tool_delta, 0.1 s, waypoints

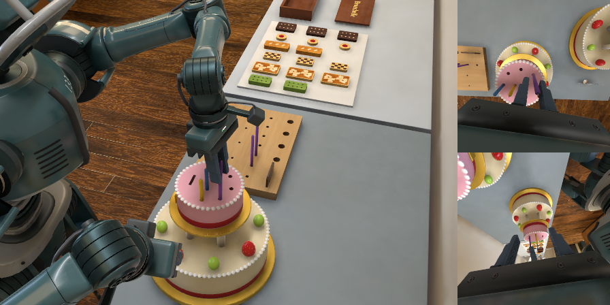R -112 630 486, 12 79 60, -98 0 20, 60. L -17 667 708, 12 99 -6, -45 0 -89, 20. Base. Camera 1822, 0 66 75, 100 0 0

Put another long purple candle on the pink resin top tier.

R500500500500500500500 L503500477500500500507 B500500500
